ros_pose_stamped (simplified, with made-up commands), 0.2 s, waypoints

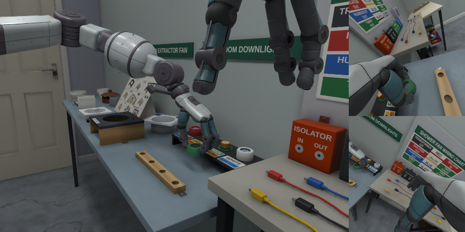R 552 -369 356, 0 0 -100, 100 0 0, 119, tips 21 -14 152, 30 130 154, 6 130 155. L 755 27 92, 1 -1 -100, -42 91 -1, 45, tips 21 -23 153, 29 -89 154, 6 -89 154. Base. Camera 332 -561 379, 49 83 -25, 86 -50 1
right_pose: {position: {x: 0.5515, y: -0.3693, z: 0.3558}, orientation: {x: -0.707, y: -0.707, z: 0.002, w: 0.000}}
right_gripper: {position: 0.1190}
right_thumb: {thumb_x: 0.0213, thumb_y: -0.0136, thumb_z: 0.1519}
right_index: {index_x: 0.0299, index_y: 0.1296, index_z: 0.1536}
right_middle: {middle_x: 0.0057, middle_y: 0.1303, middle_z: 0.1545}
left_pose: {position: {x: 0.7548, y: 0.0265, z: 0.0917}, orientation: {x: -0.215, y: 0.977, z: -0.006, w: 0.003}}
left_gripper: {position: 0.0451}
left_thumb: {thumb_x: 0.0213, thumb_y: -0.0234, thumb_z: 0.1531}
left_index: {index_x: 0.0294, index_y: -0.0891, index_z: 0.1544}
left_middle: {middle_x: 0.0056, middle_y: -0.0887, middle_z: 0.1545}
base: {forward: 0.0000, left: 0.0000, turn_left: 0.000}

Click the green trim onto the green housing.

right_pose: {position: {x: 0.5516, y: -0.3693, z: 0.3560}, orientation: {x: -0.707, y: -0.707, z: 0.001, w: 0.000}}
right_thumb: {thumb_x: 0.0212, thumb_y: -0.0135, thumb_z: 0.1519}
left_pose: {position: {x: 0.8071, y: 0.0327, z: 0.1017}, orientation: {x: -0.262, y: 0.965, z: -0.006, w: 0.004}}
left_gripper: {position: 0.0302}
left_thumb: {thumb_x: 0.0244, thumb_y: -0.0565, thumb_z: 0.1448}
left_index: {index_x: 0.0289, index_y: -0.0680, index_z: 0.1492}
left_middle: {middle_x: 0.0059, middle_y: -0.0769, middle_z: 0.1514}
